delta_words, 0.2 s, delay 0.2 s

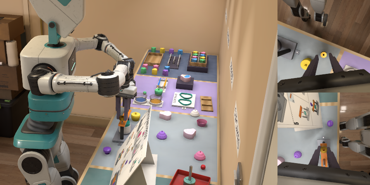R -49 911 1700, 0 100 0, -93 0 36, 27. L -35 1003 1998, -1 100 0, -34 -1 94, 46. Base. Camera 1049, 1 42 91, 100 -4 0

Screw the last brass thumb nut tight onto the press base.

R down 18 cw 2 close 27 L down 30 tipaway 0 B500500500
